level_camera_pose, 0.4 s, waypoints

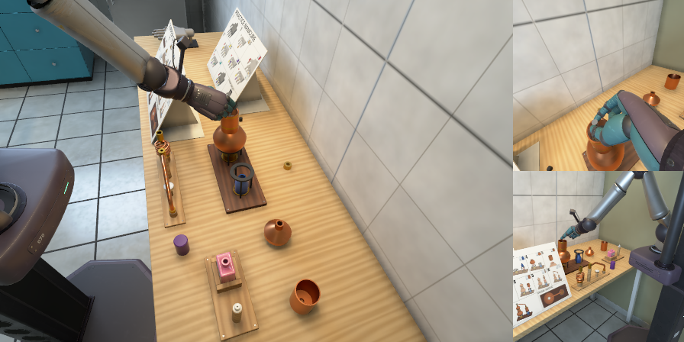R -41 489 678, 40 68 62, 85 -1 -53, 1, tips 16 36 124, 16 59 125, 7 45 62, -10 42 56, -22 42 51. Base. Camera 724, 6 75 66, 100 -8 0
R490622420540568562585499447001t500500500i500500500m500500500r500500500l500500500 B500500500

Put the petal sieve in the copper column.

R489625419542562566585499447000t500511497i502490497r500500501
